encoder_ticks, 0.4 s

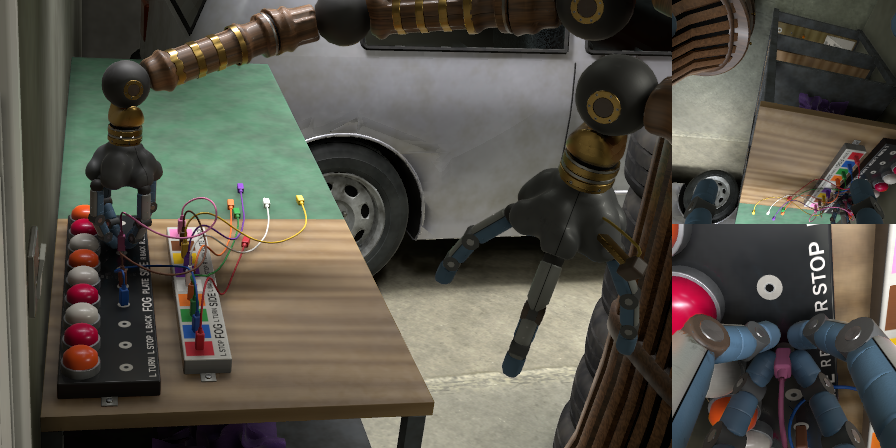R joints 38 78 -101 55 90 -73 -107, 844 -375 53, 1 5 -100, -57 82 4, 15, tips 0 -18 179, 18 0 179, 1 17 178, -19 -1 180. L joints 99 97 -84 143 -75 78 102, 394 368 322, 5 -20 -98, 53 83 -15, 195, tips 0 110 179, 110 0 179, 0 -110 179, -110 0 179. Torso joints 452. Base. Camera 891 1336 885, -23 -88 -42, -97 21 10
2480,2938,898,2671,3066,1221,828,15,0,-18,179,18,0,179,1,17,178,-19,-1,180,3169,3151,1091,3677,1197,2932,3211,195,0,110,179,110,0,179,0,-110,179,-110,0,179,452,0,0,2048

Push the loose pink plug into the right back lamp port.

2477,2934,896,2665,3065,1223,826,1,0,-18,179,18,0,179,-17,0,168,2,16,166,3168,3152,1092,3677,1198,2932,3211,195,0,110,179,110,0,179,0,-110,179,-110,0,179,452,0,0,2048
